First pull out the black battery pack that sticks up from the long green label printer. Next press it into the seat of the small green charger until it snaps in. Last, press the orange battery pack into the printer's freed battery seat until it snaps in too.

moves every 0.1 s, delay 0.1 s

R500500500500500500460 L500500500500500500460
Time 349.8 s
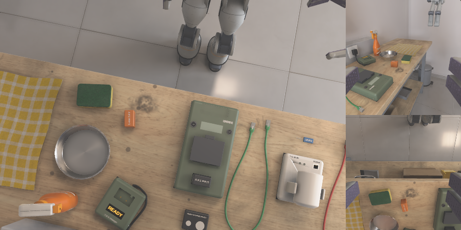C582 R481676340500600500598500480120e445651387 L581683324403507476476502597120e665721382

R503503494500501497460 L500500500500500500460
R507509485499503492460 L500500500500500500460
R514517472499507484500
R521523460498511477500 L500500500500500500460
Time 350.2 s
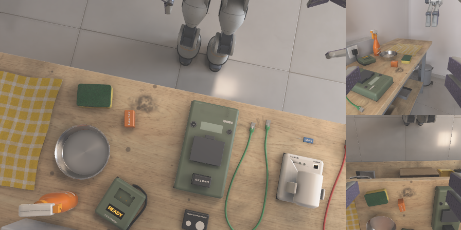C582 R483678336506600499597494477118e445652386 L581683324403507476476502597111e665721382

R526527450498514472460 L500500500500500500460
R530527443498517469479 L500500500500500500460
R531526440499519467500e485531473 L500500500500500500460
R531524438499520466500e486532475 L500500500500500500460
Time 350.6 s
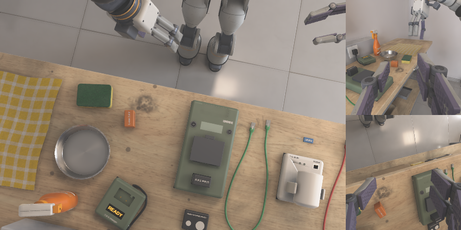C582 R493688317541591494583460460080e441659378 L581683324403507476476502597028e665721382

R529521437498522466500e488531477 L500500500500500500475
R528518436498523467500e491531478 L500500500
R526517436499524468500
R523516436499525468500
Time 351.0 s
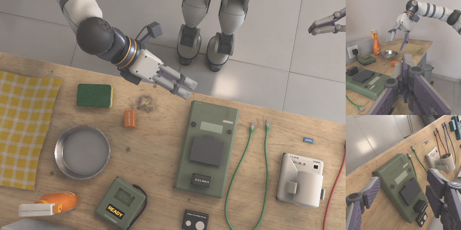C582 R504696293571567477545432442069e438670368 L581683324403507476476502597000e665721382

R521514437499526469500 L497501494501500500500
R519514438499528471500 L494503485503498500500
R518514440499529472500 L489507471506496499500
R518515444500530474500 L485510458509493497500
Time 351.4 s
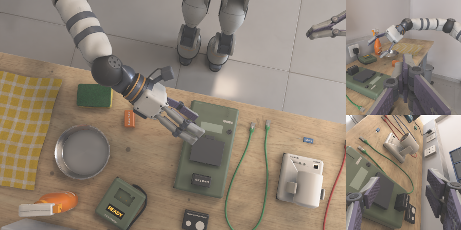C582 R512702269579537452495424435069e438682359 L579684320404508475475500597000e666719380

R520515450502531475500 L480512450512490496500
R524515457504532476500 L479513446514488495500
R523511470505528480500 L482511452513488496500
R519506484505521486500 L487508464510491497500
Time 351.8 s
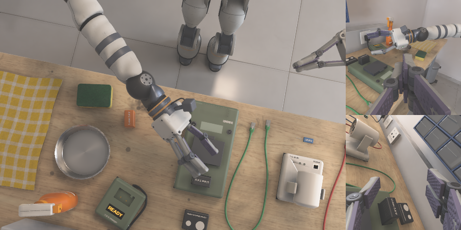C582 R521708250563516424448436444069e445689350 L572688301408518466463486592000e665709369

R514500493505516490500 L490506474507492498500
R513500497505514492500 L491506478506493498500
R513500497506513492500e526480495 L491506478507493498500e493483486
R511498497506513492500e517486499 L490506476508494498500e491470489
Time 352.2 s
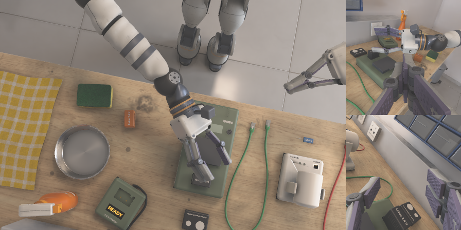C582 R526709247547514413429448453069e454685346 L567691291412525460454478586000e662702360

R507493499507514491500e526476500 L491505473508493497500e488459491
R504492501509515491500e527474502 L491507471508491497500e485456492
R503488501509516490500e528471505 L491507470509491497500e481457490
R493491499512520488500 L487512464511489496500e471452484
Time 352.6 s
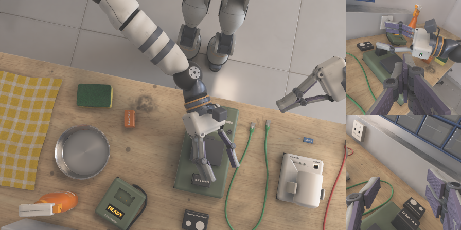C582 R529706247532518407415462463069e463677346 L563693281417532455446470579000e657689355

R479492495515525486500 L482517454513488495500e459449476
R468495493517529486500 L477521449514487495500e449453469
R464501493519530487500 L476524449514488496500e444464465
R470510497521528488500 L476527452511489496500e445478465
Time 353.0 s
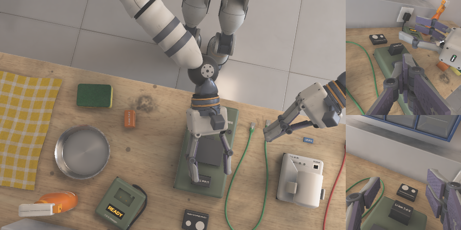C582 R521704245506533406402484489069e473668348 L556700264425546451434461564000e643671347

R479514502522525489500 L475528455508492497500e447489467
R494516508522519491500 L477526461504495498500e455499470
R506514511520513492500 L481522467501497500500e464506474
R515509511515507494500 L486515476e474506482
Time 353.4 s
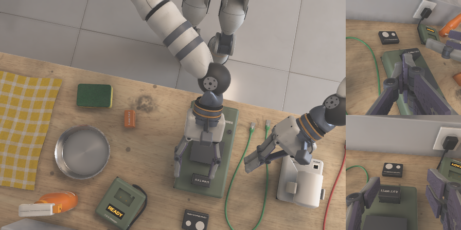C582 R514709246485559421401497516069e481669346 L547710247432554451428458554000e623667333

R516509509511504495500 L490513484
R511505505 L494507491
R505501502502501499500 L497502496
hold
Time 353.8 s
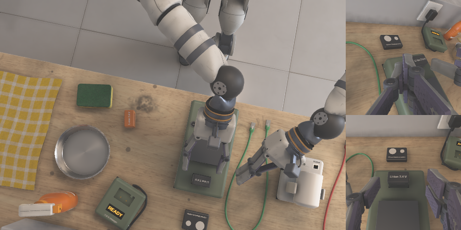C582 R519712249485569429402500521069e487672344 L543714242432553449427457554000e615669328

hold
R500500499
hold
hold
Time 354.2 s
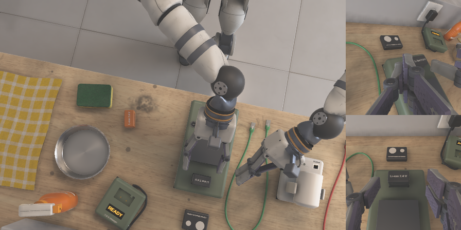C582 R519712249485569430402500521069e488672344 L543714242432553449427457554000e615669328

R501508496 L498505498
R501517492500499500500 L495511496e492502496
R502528487 L492520493e490507492
R502531485500499500500 L491523492500499500500e491510490
R501530484 L491524493e493513489
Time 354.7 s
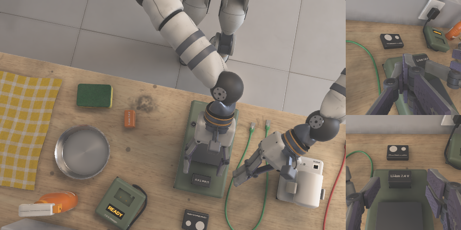C582 R519717247485570430402500521069e489676342 L541718240432553449427457554000e613670326

R500525484 L492521495
R498515486 L494514497
R499509490 L496509499
R499505494 L498506500
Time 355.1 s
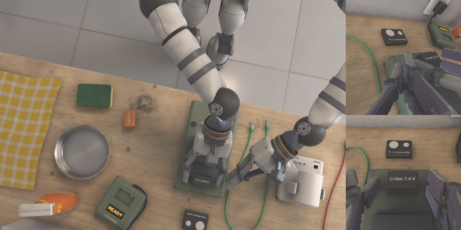C582 R519727241485570430402500520069e492685339 L538726238432553449427457553000e611675323

hold
hold
hold
R500501500500499500460 L498502501
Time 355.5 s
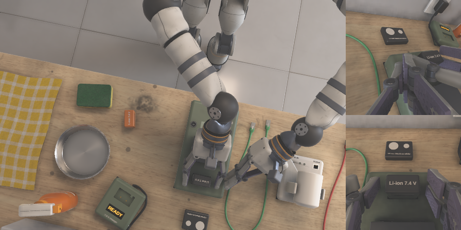C582 R519728239486570430402500520069e494687338 L538727238432553449427457553000e610676322

R500501500500499500460 L496504501
R500501500500500500460 L494506501
L495507501500499499500
R501500500500500500460 L497507501
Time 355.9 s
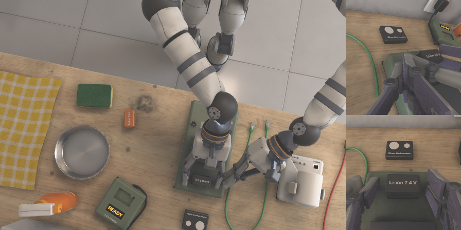C582 R519729239486569429402500519068e493687338 L536729238432553449427457553000e610676322

R500500500500500500460 L499506500
R500500500500500500490 L499507500
R500500500500500500490 L499509500
R500500500500500500490
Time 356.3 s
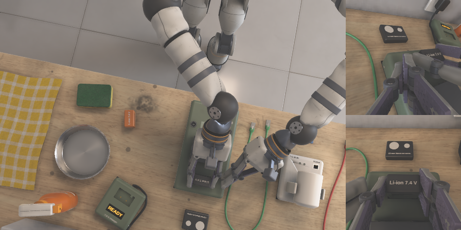C582 R519729239486569429402500520046e494687338 L536729238433553448426458553000e609676321

hold
hold
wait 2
R500499500 L499509500501501499500
hold
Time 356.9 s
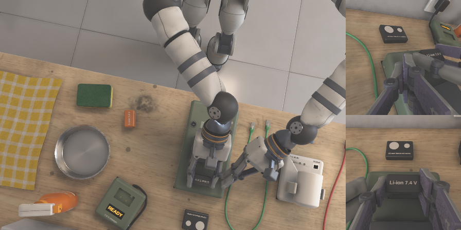C582 R519729239486569429402500520046e494687338 L536729238433552448426457553000e609677321

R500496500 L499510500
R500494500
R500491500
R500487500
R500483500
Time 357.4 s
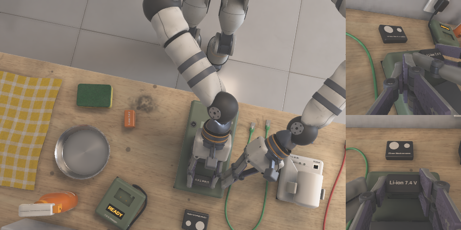C582 R519728239486570430402500520046e494687338 L536729238432552448427457553000e610677321

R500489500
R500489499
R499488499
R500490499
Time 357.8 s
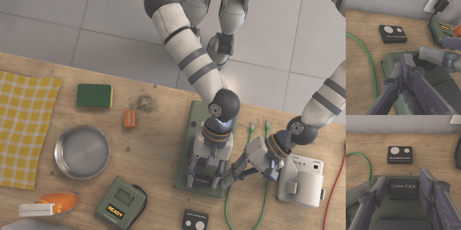C582 R519723240486569429402500520047e495685339 L536729238432552448427457553000e610677321

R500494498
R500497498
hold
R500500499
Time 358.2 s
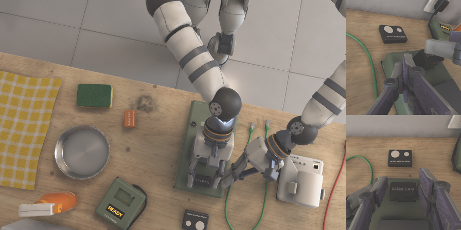C582 R519720239486569429402500520047e496685339 L536729238432552448427457553000e610677321

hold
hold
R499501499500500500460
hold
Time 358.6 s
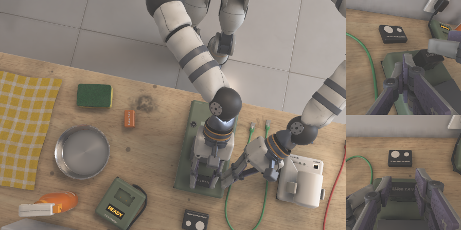C582 R520719240486569429402500520036e496685339 L536729238432552448427457553000e610677321

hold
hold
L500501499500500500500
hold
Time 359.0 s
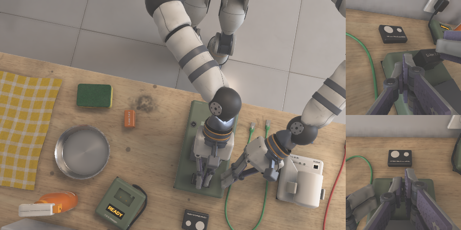C582 R519719240486569429402500520000e495685339 L536729238432552448427457553000e610677321

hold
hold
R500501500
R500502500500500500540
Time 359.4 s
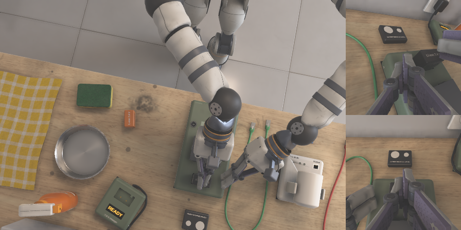C582 R519719239486569429402500520000e495684339 L536729238432551448427457553000e610677321

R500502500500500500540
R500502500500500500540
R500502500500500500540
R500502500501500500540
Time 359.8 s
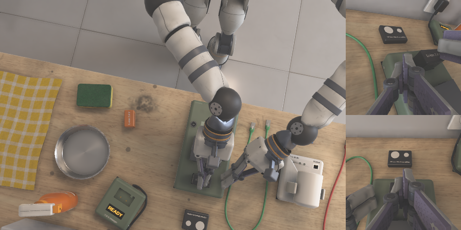C582 R519719239486569429402500520000e495684339 L536729238432552448427457553000e610677321

R500502500501500500540
R500501500500500500540
R500502500500500500525
hold
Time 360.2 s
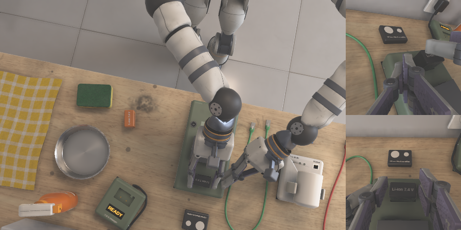C582 R519719239486569429402500520055e495684339 L536729238432552448427457553000e610677321

hold
hold
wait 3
R500501499
hold
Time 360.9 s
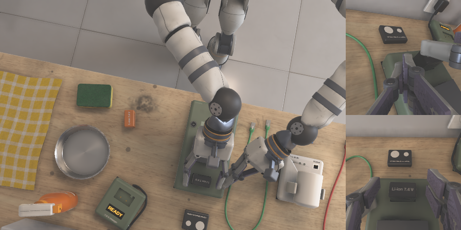C582 R519720239486569429402500520070e495684339 L536729238432552448427457553000e610677321

hold
hold
R501508504
R502515507
R501520505
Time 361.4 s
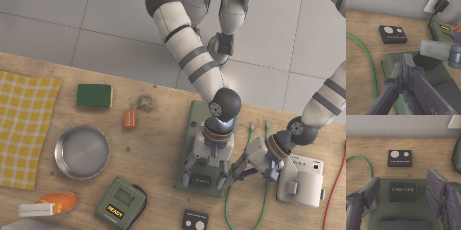C582 R519720240486569429402500520070e495684339 L536729238432551448427457553000e610677321

R500520500
R499517495
R499512494
hold
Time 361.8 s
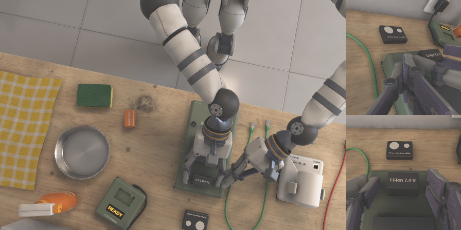C582 R520728240486569429402500520070e493686339 L536729238432551448427457553000e610677321

R500502498
hold
hold
hold
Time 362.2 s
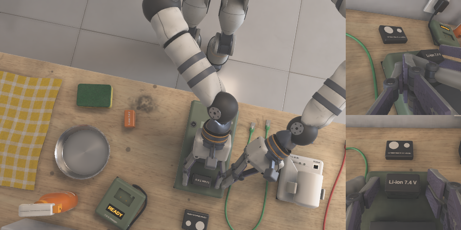C582 R519729239486569429402500520070e494687338 L536729238432551448427457553000e610677321

hold
R500500500
R500499500
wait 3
R500501500500500500460
R500501500500500500460
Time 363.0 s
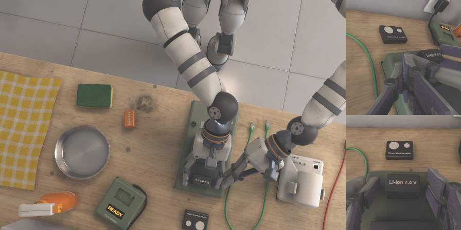C582 R519729239486569429402500520070e493687338 L536729238432551448427457553000e610677321

R500500499500500500460
hold
R500500500500500500460
R500501500500500500460
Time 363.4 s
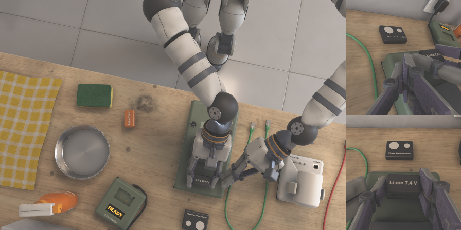C582 R519729239486569429402500520046e494687338 L536729238432551448427457553000e610677321

R500500500500500500490
R500498500500500500490
R500494500500500500490
R500488500
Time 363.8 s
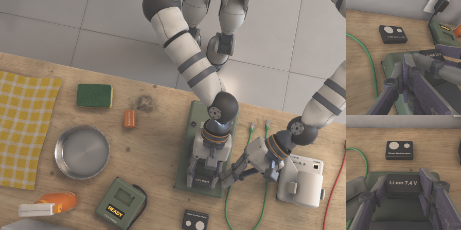C582 R519728239486569429402500520046e494687338 L536729238432551448427457553000e610677321

R500485499
R500483499
R500484500
R500487500
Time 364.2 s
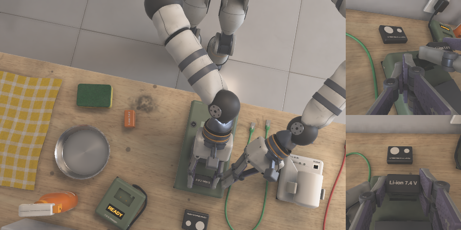C582 R519723239486570430402500520046e495686339 L536729238432551448427457553000e610677321

R500492500
R500497499
hold
R500500500
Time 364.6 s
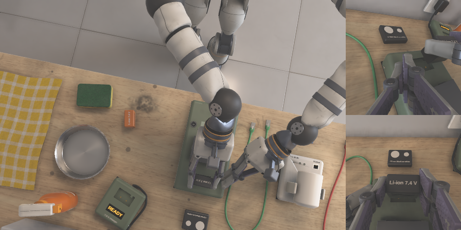C582 R519720239486569429402500520046e496685339 L536729238432551448427457553000e610677321

hold
hold
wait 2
Le494495501
Le488491501
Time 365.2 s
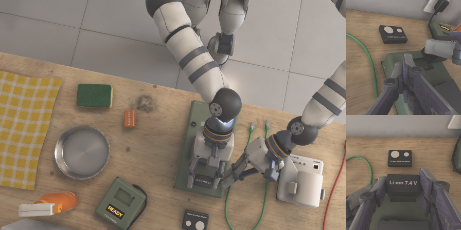C582 R519720239486569429402500520046e496685339 L536729238432551448427457553000e610677321

Le485488503
Le484488503
Le483489502
Le481489502
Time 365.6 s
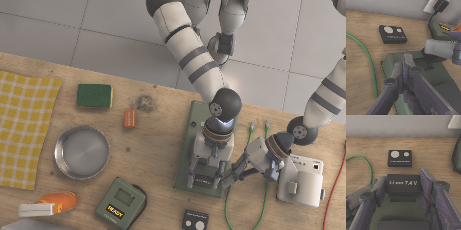C582 R519719239486569429402500520046e496685339 L536729238432551448427457553000e606674322

Le479489503
Le474488504
Le470489504
R499500502500501500500 L500499500
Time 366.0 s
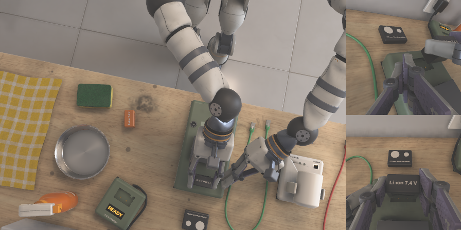C582 R519720239486569429402500520046e496685339 L536729238431551448427456553000e598670324

R496501509500505500500 L502493500
R492500520500510500500 L506484502
R486499533501519500500 L514476509
R481499543501527500500 L522474517e500474522
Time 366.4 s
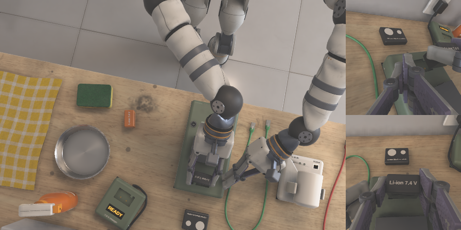C582 R518720242482569430403500526046e493681340 L537727238432551448427457553000e593666326

R480500547501533500500 L530477524
R480502547501536500500 L534482529501500499500
R481497545501537500500 L537480531502500499500
R482499544501536500500 L537484532503500499500
